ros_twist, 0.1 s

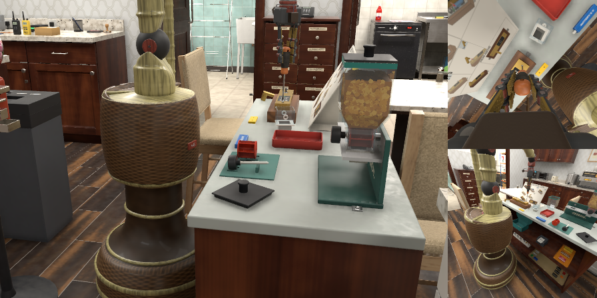R 491 207 1007, 0 0 -100, -56 -83 0, 31. Base. Camera 1109 -1416 1241, -45 83 -33, 88 48 0

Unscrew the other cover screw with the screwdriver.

twist: {linear: {x: -0.003, y: -0.010, z: 0.000}, angular: {x: 0.04, y: 0.03, z: -2.13}}
gripper: {position: 0.000}
cmd_vel: {linear: {x: 0.000, y: 0.000}, angular: {z: 0.00}}
